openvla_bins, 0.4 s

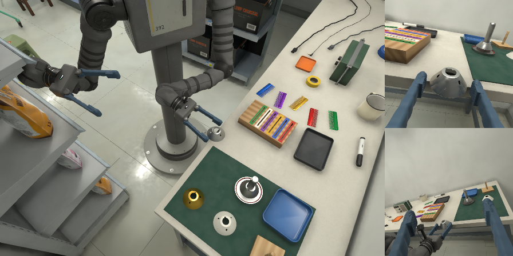R -264 -108 704, 96 28 -11, -30 89 -34, 124. L 80 9 941, 78 61 -12, -59 67 -45, 84. Camera 797, 0 -56 -83

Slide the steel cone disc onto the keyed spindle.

128 128 128 128 128 128 255 130 129 128 128 128 128 154
